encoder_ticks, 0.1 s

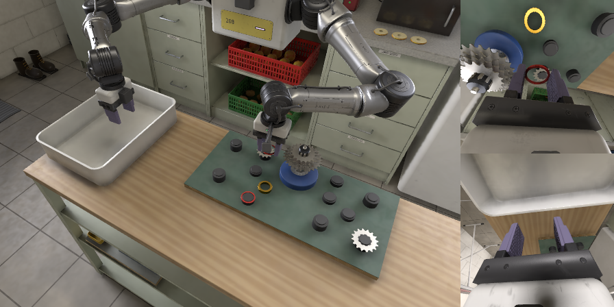R joints 84 29 -84 83 84 -92 -41, 602 -151 191, 0 0 -100, -100 -6 0, 55. L joints 60 57 -65 116 75 -96 61, 457 283 137, 1 1 -100, 10 -100 0, 41. Torso joints 333. Base. Camera 1103 520 813, -60 -35 -72, -50 87 0
3003,2382,1093,2987,3007,997,1585,55,2733,2692,1303,3368,2899,955,2737,41,333,0,0,2048

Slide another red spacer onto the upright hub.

3003,2382,1093,2988,3007,996,1586,55,2752,2754,1334,3397,2951,933,2710,29,332,0,0,2048
